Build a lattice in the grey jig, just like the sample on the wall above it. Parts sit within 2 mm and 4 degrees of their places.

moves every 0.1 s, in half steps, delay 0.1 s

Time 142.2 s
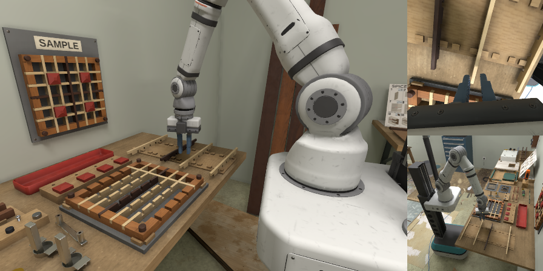C519 R486579430500600500597500476019e521440397

R515502530500534500500
R513506526500530500500
R510512519500524500500
R507516513500516500500
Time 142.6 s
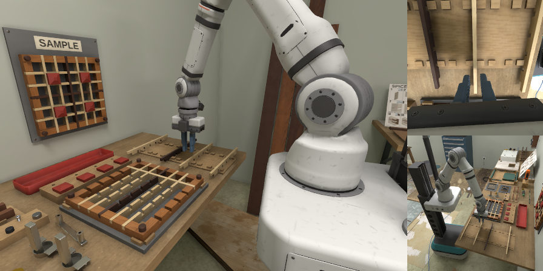C519 R489580435500600500590500456019e522441400

R503510506500508500500
R502504502
hold
R500500500
hold
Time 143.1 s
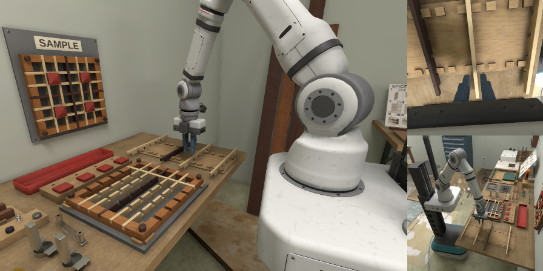C519 R489581436500600500588500453019e521442401

R503504508
R512514521
R518524536
R523532545
R522534541
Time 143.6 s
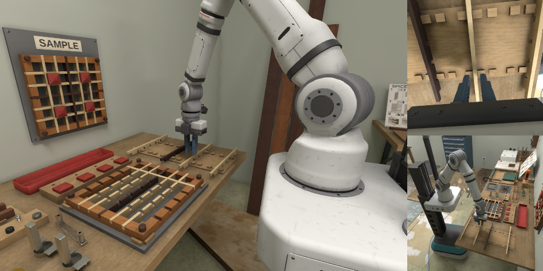C519 R492585441500600500588500453019e521446407

R517534530
R508526517
R503518508
R502510502
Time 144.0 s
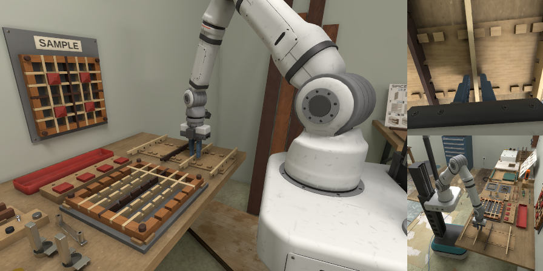C519 R494591446500600500588500453019e521450412

hold
hold
R500500500500500500481
hold
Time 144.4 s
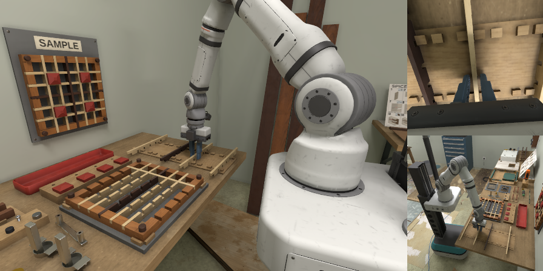C519 R495592447500600500588500453019e521450412

hold
hold
hold
R500492500
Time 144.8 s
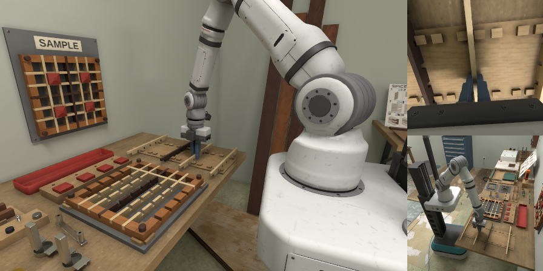C519 R495592447500600500588500453007e521450412

R500480500
R500462498
R500444498500498500500
R494440485500488500500
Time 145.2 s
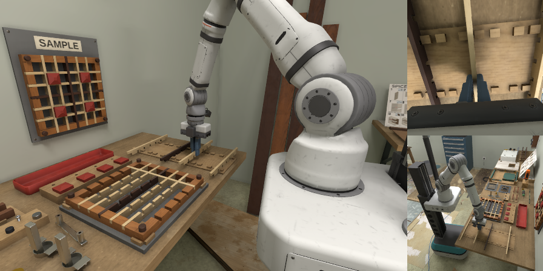C519 R494585446500600500589500454007e523446409

R485448468500474500500
R477468453500464498500
R473484449500460498500
R473496447500460500500
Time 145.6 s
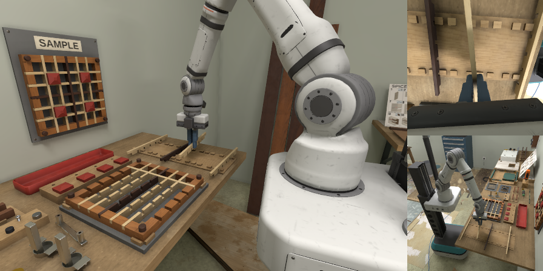C519 R491578439501600500596499474007e524441401

R473500447500460500500
R473500447500458500500
R473500447500458500500
R473500449498458502500
